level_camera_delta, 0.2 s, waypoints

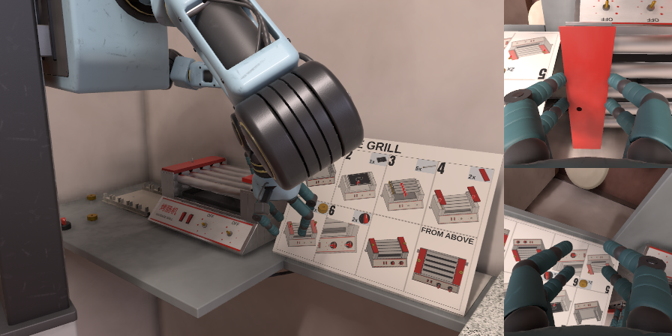R 68 303 788, 28 89 37, -92 13 38, 36, tips 19 -26 131, 19 26 131, -19 26 131, -19 -26 131. L 40 274 1053, 0 100 0, -76 0 65, 46, tips 18 30 130, 19 -32 131, -19 -32 131, -19 30 130. Base. Camera 445, 0 24 97, 100 1 0

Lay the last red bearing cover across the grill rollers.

R500500500500500499501t500500500i500500500m500500500r500500500 L500512500500500501485t500482495i500531490m500531490r500471490 B500500500
